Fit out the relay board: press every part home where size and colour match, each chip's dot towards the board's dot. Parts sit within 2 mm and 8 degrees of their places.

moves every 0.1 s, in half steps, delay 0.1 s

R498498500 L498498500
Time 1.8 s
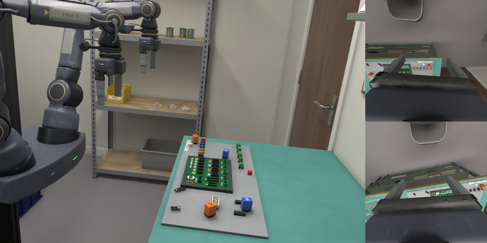C517 R448560495500600500523500597110e378496460 L468549585500600500523500597110e392498604

B503498500
B512494500
B525489500
R502502494 L502500494 B537484500
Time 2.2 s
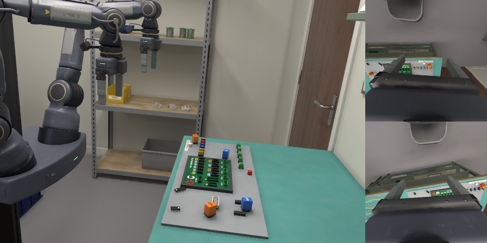C517 R449560494500600500523500597110e379496459 L470549583500600500523500597110e394498602

B546479500
B554475500
B558474500
B560473500
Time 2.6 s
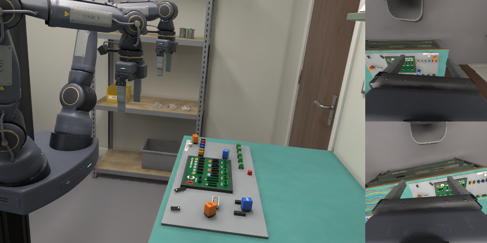C517 R467560480500600500523500597110e395496447 L488549569500600500523500597110e410498590

B558474500
B552476500
B545480500
B536484500
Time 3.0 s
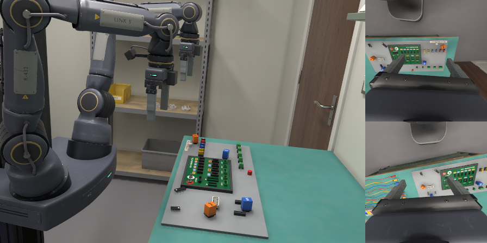C517 R490560462500600500523500597110e420496428 L511549552500600500523500597110e434498571

B524489500
B511494500
hold
hold
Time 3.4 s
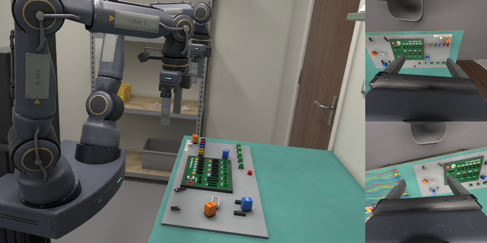C517 R495560458500600500523500597110e425496423 L516549547500600500523500597110e440498567

hold
hold
hold
hold
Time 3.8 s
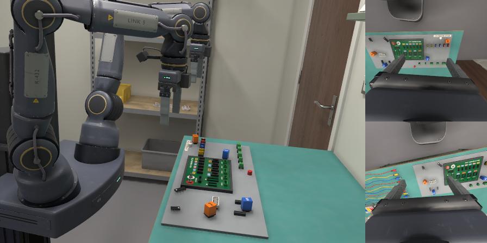C517 R495560458500600500523500597110e425496423 L516549548500600500523500597110e440498567

hold
R484496488 L500516502500500500460
R470494474 L506538504500498500460
R446492457 L510570508500496500460
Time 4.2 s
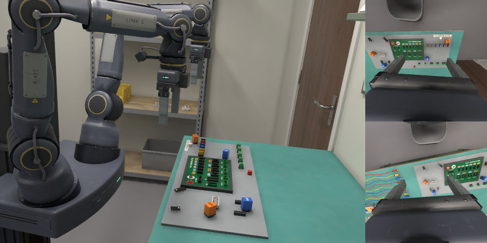C517 R493560456500600500523500597110e422496422 L517553548500600500522500597101e441498566

R427494443 L514594512500496500460
R415496431 L516610514500496500460
R415498429 L516610514500496498460
R415498433 L516610514500494498460
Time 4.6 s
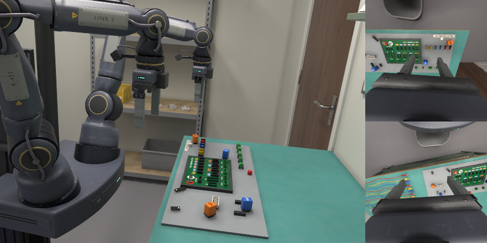C517 R477559443500600500523500597110e405498412 L520575551499600500519500598044e446498566

R415498433 L518610514500494498472
R415498431 L518612516500494500500
R415498431 L518610516
R415500433 L516610514500496498500
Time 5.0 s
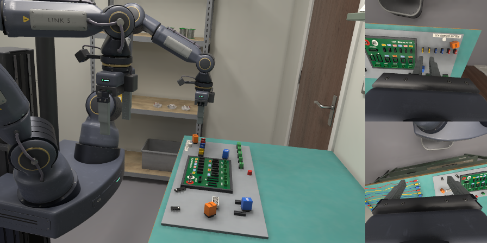C517 R460559428500600500523500597110e385505406 L524598554499600500516500599016e458500564

R419502435 L516604514500496498500
R438504451 L512580512500496500500
R458506466e462528488 L508552508
R478504484 L504524504500498498500
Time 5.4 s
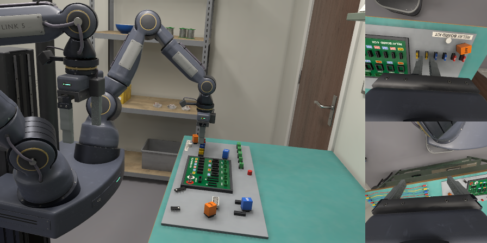C517 R447560418500600500523500597110e371513403 L527616556499600500513501599016e470505564

hold
hold
L498498500
hold
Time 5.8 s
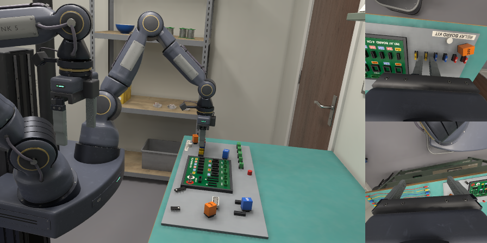C517 R446560417500600500523500597110e370514402 L527617556500600500513500599016e470505564

hold
R498498500 L498498500
hold
hold
R498498500 L498498500
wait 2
L498512500
L500526500
